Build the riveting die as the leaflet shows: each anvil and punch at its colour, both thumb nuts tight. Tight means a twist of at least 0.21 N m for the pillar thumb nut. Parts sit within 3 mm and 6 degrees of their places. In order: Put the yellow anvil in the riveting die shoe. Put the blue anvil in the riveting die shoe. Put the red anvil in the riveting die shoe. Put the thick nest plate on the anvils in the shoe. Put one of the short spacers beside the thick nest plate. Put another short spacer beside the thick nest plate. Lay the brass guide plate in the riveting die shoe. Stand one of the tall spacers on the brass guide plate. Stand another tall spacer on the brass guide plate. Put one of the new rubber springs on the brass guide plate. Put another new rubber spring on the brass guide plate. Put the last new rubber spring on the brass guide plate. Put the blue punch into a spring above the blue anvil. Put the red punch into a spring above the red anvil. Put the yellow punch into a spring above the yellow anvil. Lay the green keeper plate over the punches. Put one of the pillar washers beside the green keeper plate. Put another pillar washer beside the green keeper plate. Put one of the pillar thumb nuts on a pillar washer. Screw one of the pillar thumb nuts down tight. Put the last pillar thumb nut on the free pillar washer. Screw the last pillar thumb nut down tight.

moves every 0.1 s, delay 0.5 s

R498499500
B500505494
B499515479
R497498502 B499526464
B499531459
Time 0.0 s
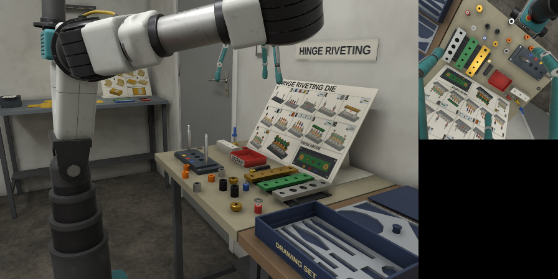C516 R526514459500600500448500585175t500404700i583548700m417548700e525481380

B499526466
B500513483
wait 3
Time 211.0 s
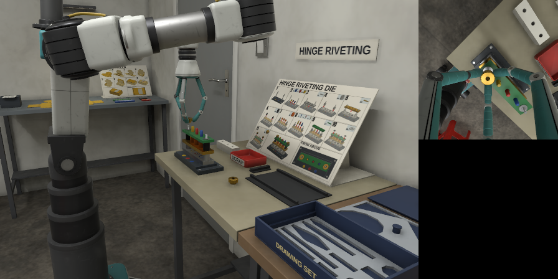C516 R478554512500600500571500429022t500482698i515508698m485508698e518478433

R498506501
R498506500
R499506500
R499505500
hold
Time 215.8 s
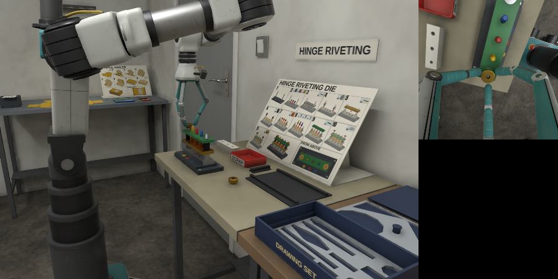C516 R478557512500600500408500461031t500478699i519511699m481511699e517473433

R498499500500433500500
R498499500500433500500e502509498
R499499500500433499500
R499499500500432499500
R499500501500432500500
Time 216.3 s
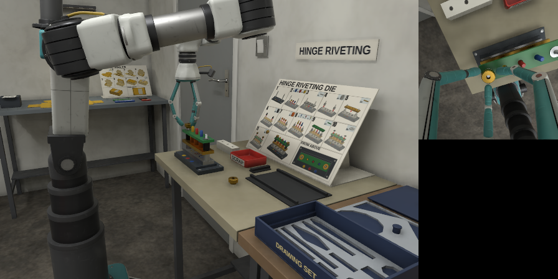C516 R478557512500600500480500402033t500477699i520512700m480512700e518477434

R499500501500433500500
R499499501500433500500e502507497
R498499500500433500500
R498499500500433500500
R499499500500433500500
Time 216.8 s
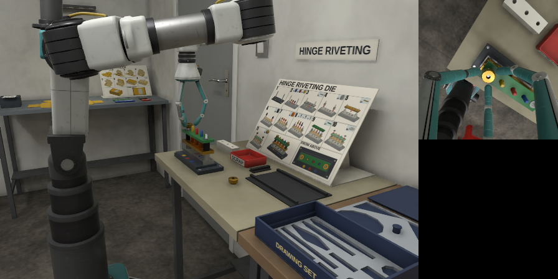C516 R477557512500600500562500422033t500477699i520512700m480512700e518480434

R499499501500432500500
R499499501500432499500
R498499501500433499500e500505501
R499499501500433499500
R499499500499436500500
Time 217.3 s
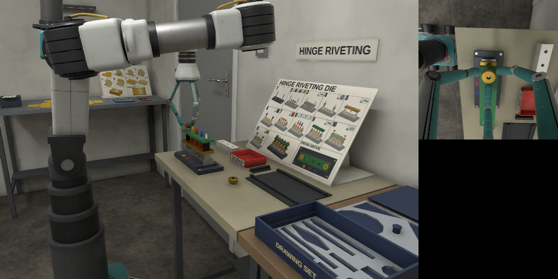C516 R477557512500600500600500507033t500477699i520512700m480512700e519484434

R499501500499454500500
R499503500t500502501i497498500m503498500
R498503500500490500500t500507501i495497500m505497500
R498502500500500500500t500505500m505497500
R498501501500521500500t500506500i495497500m505497500
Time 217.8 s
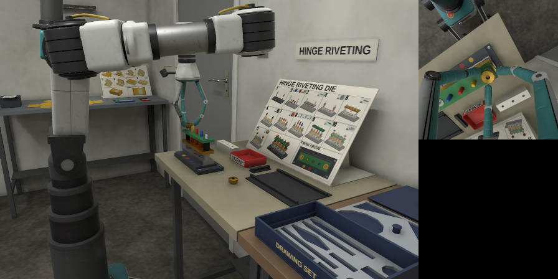C516 R478557512500600500551499586033t500477699i520512700m480512700e519486434

R498501501500542500500t500506498i495497498m506497498
R498500501500558500500t500514495i484491493m517490493e500494497
R499500501500564500500t500522491i474486488m526484488
R499499501500567500500t500523491i472484487m528483487
R499499501500567500500t500519493i475486489m524486489
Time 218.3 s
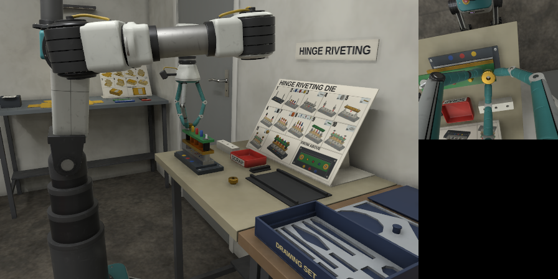C516 R478558512500600500524500597025t500482700i516510700m483510700e519488434

R499499501500568499500t500515495i480488492m521489492
R499499501500568499500t500518494i477486490m523487490e500493497
R499499501500568499500t500521492i474485488m526485488
R499499501500567500500t500523492i471484487m529484487
R499499501500567500500
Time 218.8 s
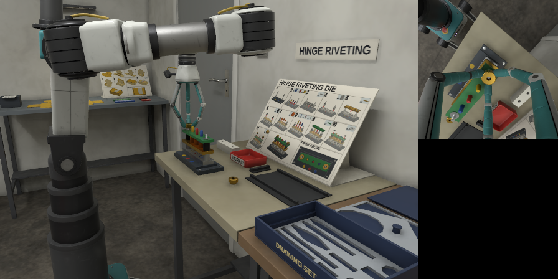C516 R477558512500600500592500539020t500484699i514509699m485508699e519486434

R499499500500567500500e500492495
R499499500500568500500t500516495i479488492m520489492
R499499500500568500500t500515495
R499499500500568500500t500517494i477487490m521488491
R499499500500567500500t500516495i478488491m520489492
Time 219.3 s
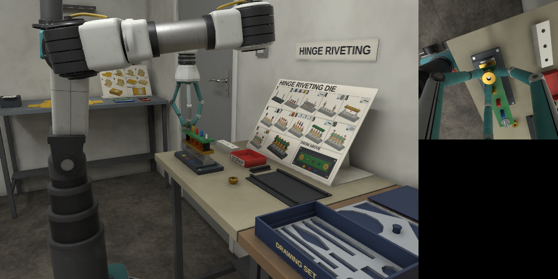C516 R477558512500600500584500446020t500484699i515509699m485508699e519483434

R499498500500567499500e499490497
R499498500500567499500
R498499500500567500500t500517494i477488490m522488491
R498499500500568500500t500519493i474486489m524487489e498488498
R498499500500568500500t500516495i478489491m520489492
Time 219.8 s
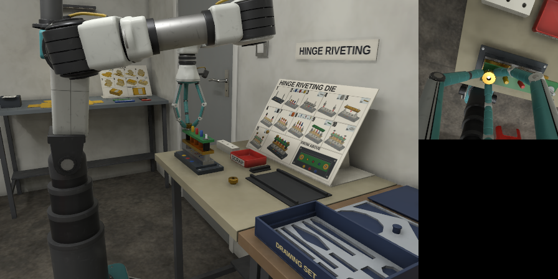C516 R477558512500600500503500400021t500484699i515509699m485509699e518480434

R498498500500568500500t500518494i476487490m523488491
R498498500500567500500t500521493i473486488m526486489
R498499500500567500500t500523491i470484486m528484487
R498498500500567500500
R498498500500567500500e497487498
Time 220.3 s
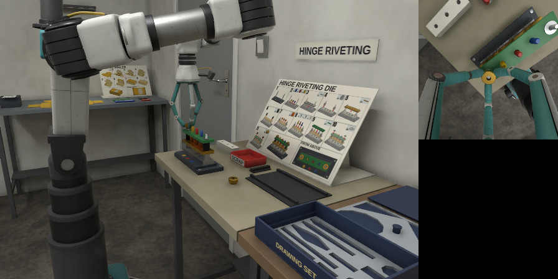C516 R478558512500600500426500433020t500484699i515509699m486508699e518477434

R497498500500568500500t500522492m529485487
R497498500500564500500t500517494i477487490m522489491
R497498501500546500500t500506498i492496497m508496497
R497497501500525500500t500499500i501500500m500501500
R498495501t500499500i501501500m499501500
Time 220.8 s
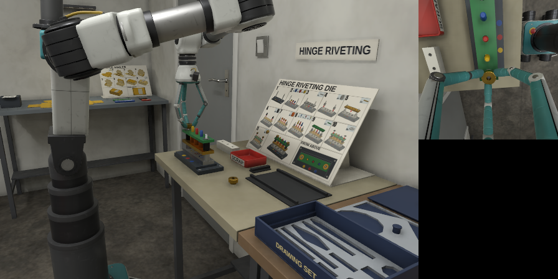C516 R478558512500600500403500523020t500484699i515509699m485508699e516472434

R498494501t500499500i502501500m499501500
Rt500499500i502501500m499501500
Rt500498500i503502500m498502500
R499498501t500498499
hold
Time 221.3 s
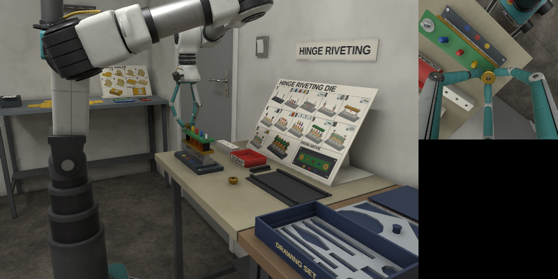C516 R478558512500600499440501580024t500482699i516509699m484509699e515467434

Rt500499500m499500500
Rt500499501i501500500m499500500
R499499500500489500500t500499501
R499499500500468500500t500499500
R498499500500449500500t500499500
R498499500500438500500
R499499500500435500500e504513498
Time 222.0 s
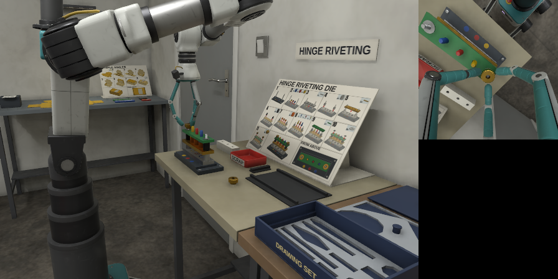C516 R478557512500600500440500580031t500478699i519512699m481511700e515467434

R499499501500433500500
R499499501500433500500
R499499501500433500500
R498500500500433499500e503511498
R498499500500433499500
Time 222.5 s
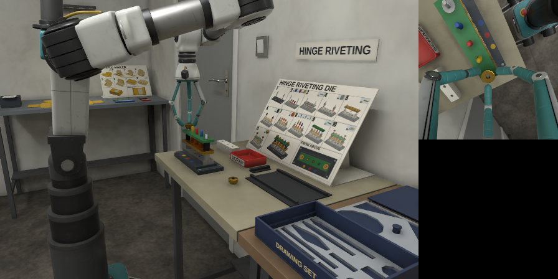C516 R477557512500600500407500536033t500477699i520511699m480511700e516471433

R498499500500432500500
R499499500500432500500
R499500501500433500500
R499500501500433500500e502509499
R499499501500433499500
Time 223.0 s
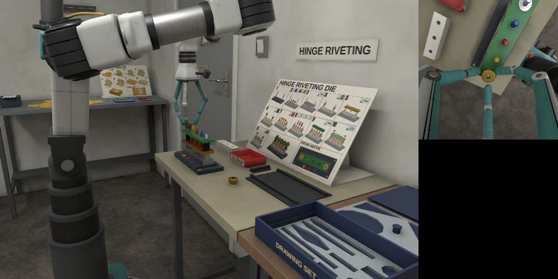C516 R478557512500600500412500452033t500477699i520511699m480511700e517475433

R499499500500433500500
R498499500500432500500
R498499500500432500500
R499499500500432500500e501508499
R499499500500433500500
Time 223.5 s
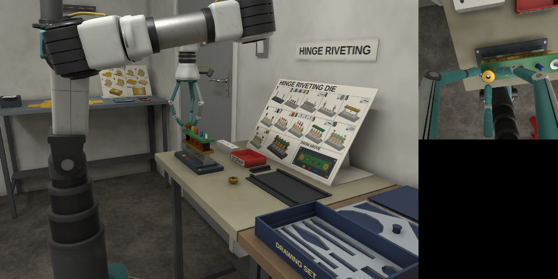C516 R478557512500600500490500401033t500477699i520511699m480511700e518479434

R499499501500433500500
R499499501500433500500
R499499501500433499500
R498499500500433500500e501506498
R498499500500432500500
